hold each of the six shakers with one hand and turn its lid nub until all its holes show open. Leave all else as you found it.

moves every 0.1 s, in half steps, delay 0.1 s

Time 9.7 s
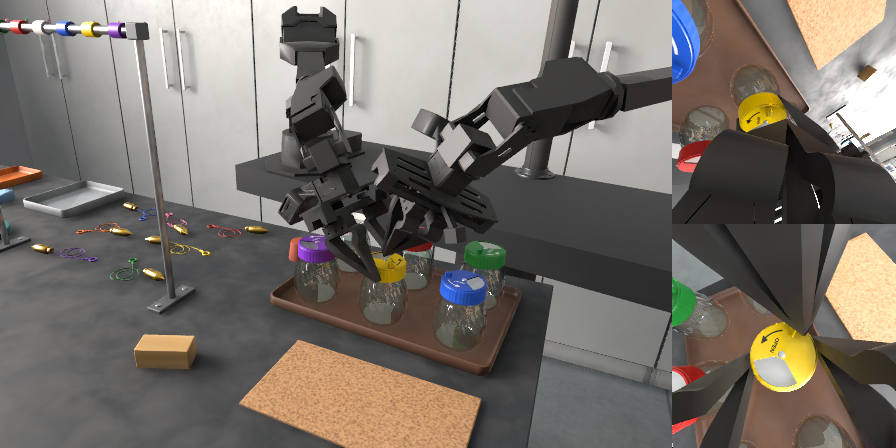C523 R517573385545583466438501422051 L515563381447580528415454474000

L493482499499500507500
R504494498497498499490 L493482499
hold
hold
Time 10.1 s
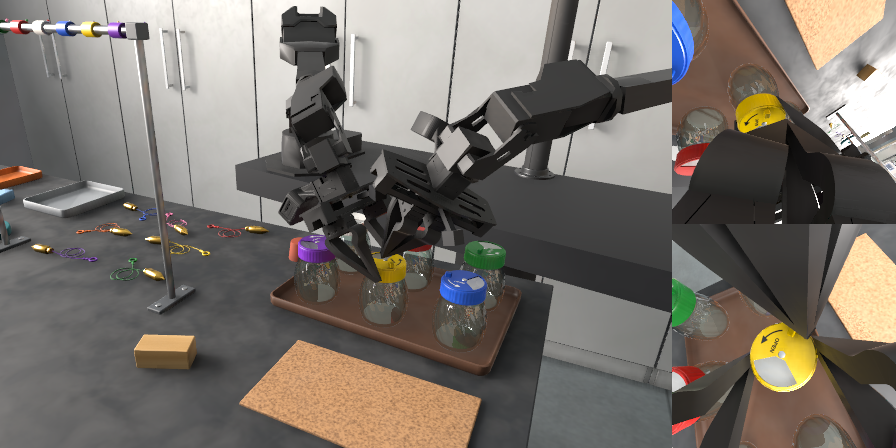C523 R517573385545582466438501421051 L515563381446580528416452474000

R504494498500500500500 L493494504499500503500
L492502506498500501500
L496500509499500503500
R502494499 L500488509500496504500
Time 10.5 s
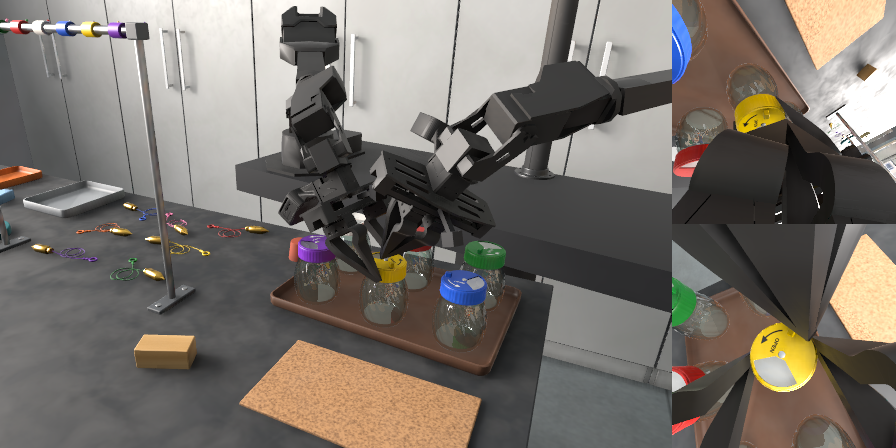C523 R517573385545582466438501421051 L515564382447580528415453475000

R499494498 L510474510515474499500
R496494497 L518458513532450492500
L521450518550426483500
L519450524560414477500
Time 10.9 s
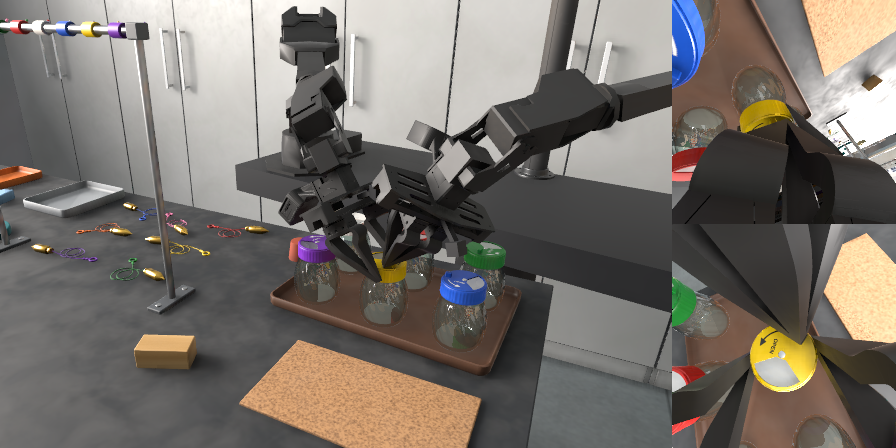C523 R517573385545582466438501421051 L516566382447580527419461456000

R497494495 L515450528564410475500
R498494496 L510452531564408475500
R500494496 L505452531562408476500
R501494497 L501452531564406475500
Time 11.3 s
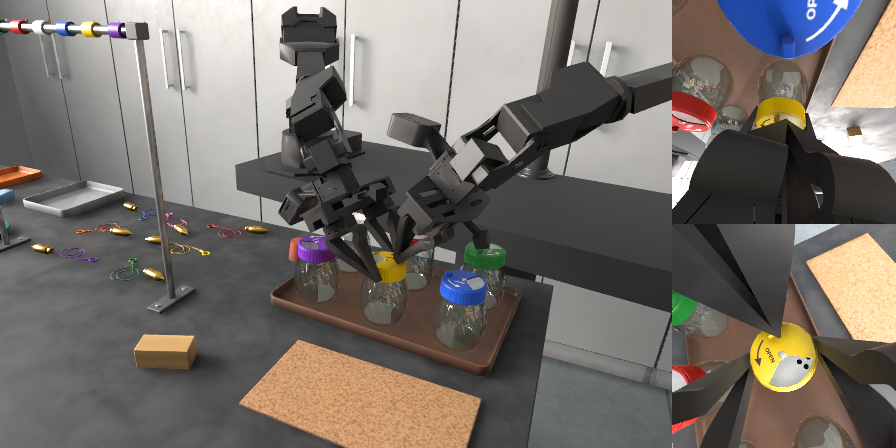C523 R517573385545583466439501421051 L519566384447580527451498413000

L497454529563408478500
R504494498 L496458527560410477500
L493476524554420478500
R506494499 L490494528545434478500
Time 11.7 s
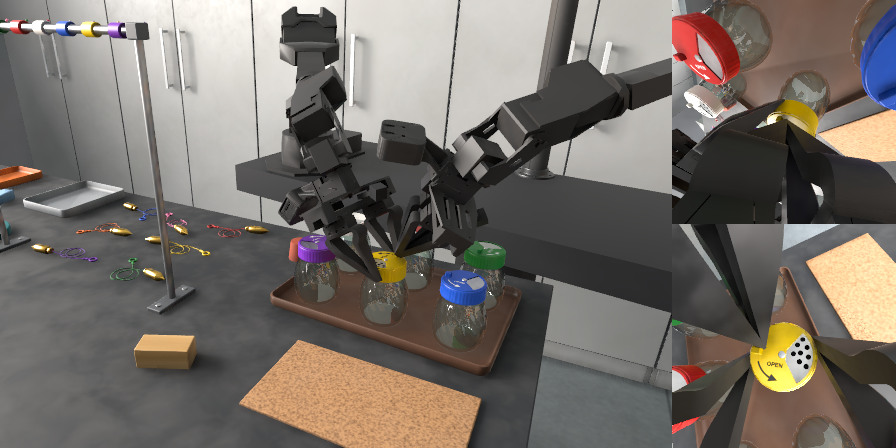C523 R517573385545583466439501421051 L520566387447580527505535406000

L489496526529458487500
L488496524515478494500
hold
hold
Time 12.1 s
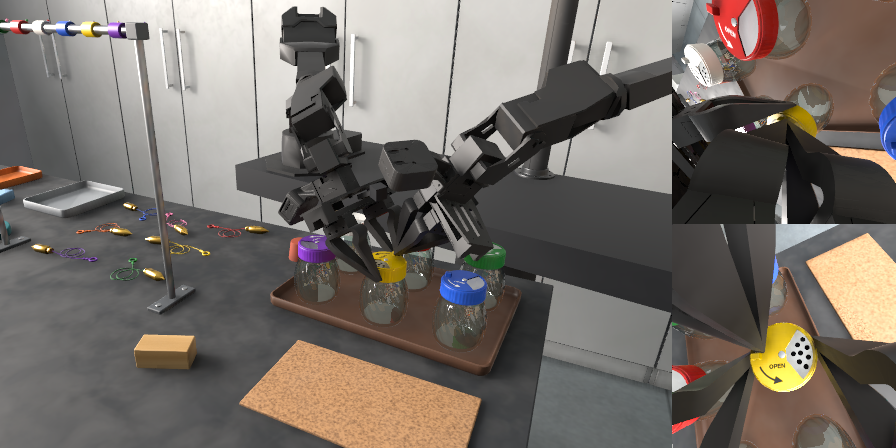C523 R517573385545583466439501421051 L520567387447580526532548418000

R505492497497500499500 L491454514499502507500
R505490497497500499515 L496418502497502511500
L514408492500498509500
R504486498 L534404482506490506500
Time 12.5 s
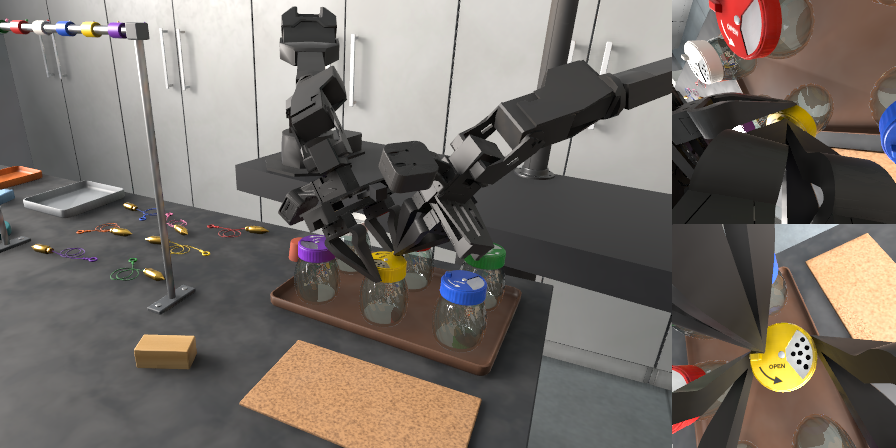C523 R517573385545583466439501421066 L520566388448581527532548418000

R503472496496498500500 L546406471522468499500
R502454495493498499500 L550416471539446488500
R499428494489500501500 L542426480557424479500
R494402492487502500500 L531430495566410472500
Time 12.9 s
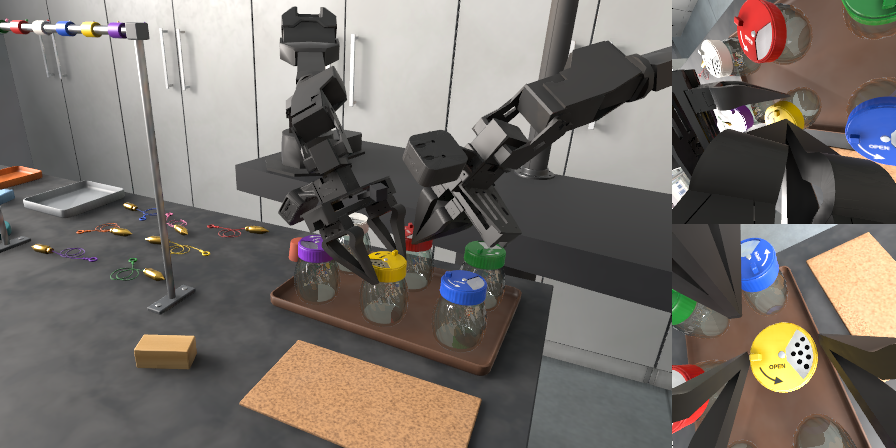C523 R518573386545583467439502421066 L527561384448581528550555433000

R490374503489508497500 L522436520571402467500
R492352520494516492460 L519444544573398466540
R512360552506534481460 L515452571573398463540
R538386584519552472460 L509462590572398462540
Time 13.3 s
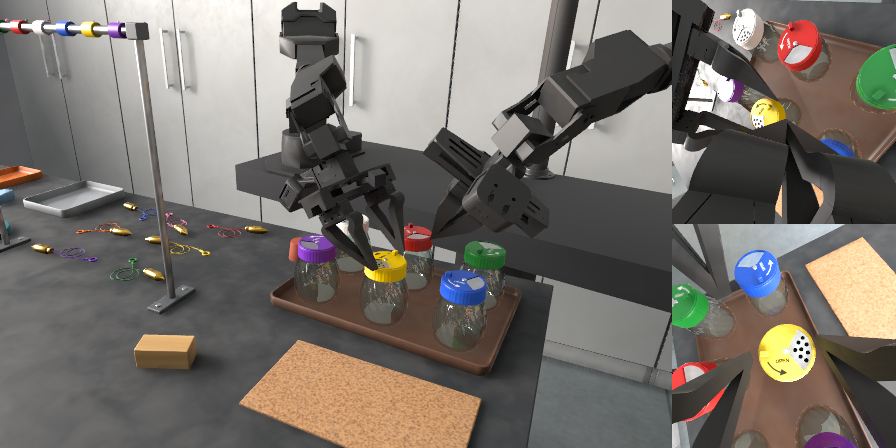C523 R517565388545583466435504424030 L531560387451581532585553496015

R564418608528566467474 L500488598570398456535
R582442620531570465500 L493512594566402454500
R577454606528566467500 L487508577553420463500
R559460582522556473500 L483504557541440474500
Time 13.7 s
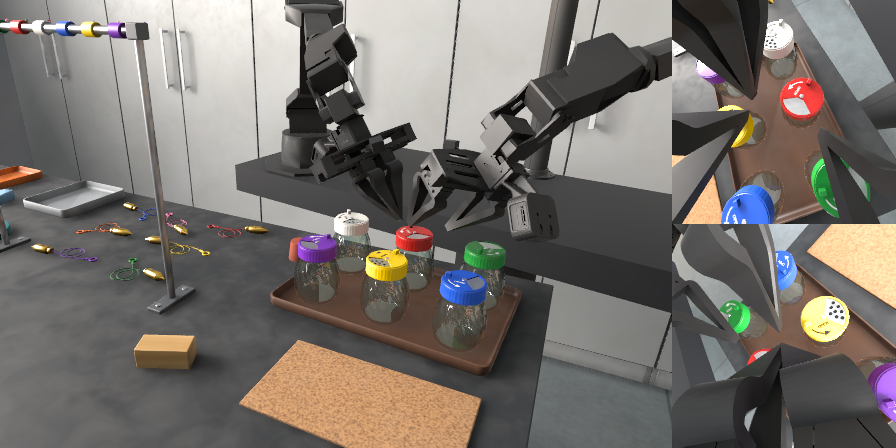C523 R525561404545583467415529456000 L531562401454581536578518560066

R537458548510536481500 L487500534524464485500
R519456524501520488500
hold
hold
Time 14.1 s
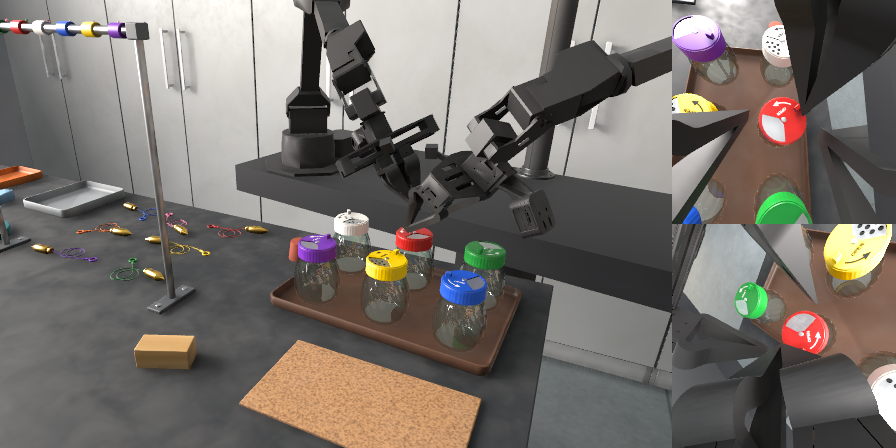C523 R530562413546583467411540478000 L531564407455581537565501576066

L484496504
R505454497 L480510509
R505458497491502496500 L482528512
R504462500491504496500 L486538512500498504500
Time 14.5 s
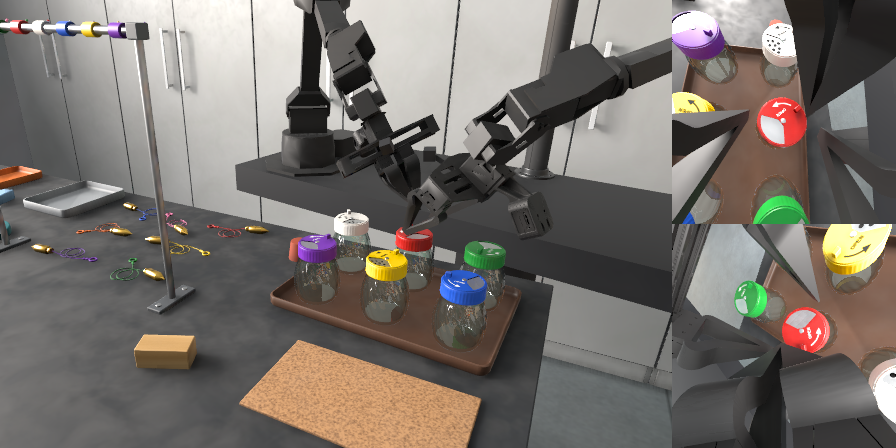C523 R530562413546583467411541478000 L530567407455581537564500577066

R504466500493504495500 L490532510
R505468502493504495500 L496526509501498502492
R505468502493506495500
R505470502 L497502504501500502480
